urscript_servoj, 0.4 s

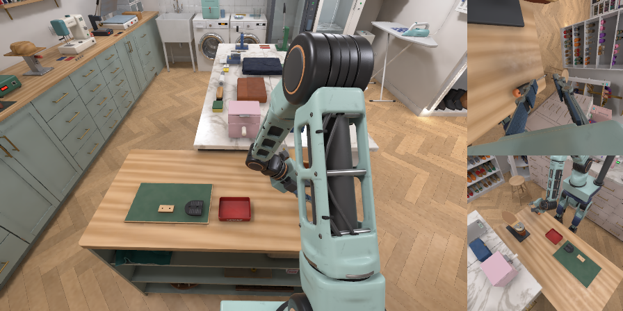R joints -3 41 8 119 -68 61 61, 433 -146 160, -2 -77 -64, 10 -64 76, 41. Torso joints 445. Base. Camera 1 136 766, 72 1 -69, 2 -100 0
servoj([-0.0487, 0.7096, 0.1389, 2.0713, -1.1784, 1.0724, 1.0581])
rq_move(179)
set_torso([0.445])
set_base([0.000, 0.000, 0.0000])

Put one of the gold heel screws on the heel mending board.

servoj([0.0277, 0.5809, 0.1460, 1.9302, -0.8989, 0.9637, 1.5306])
rq_move(194)
set_torso([0.444])
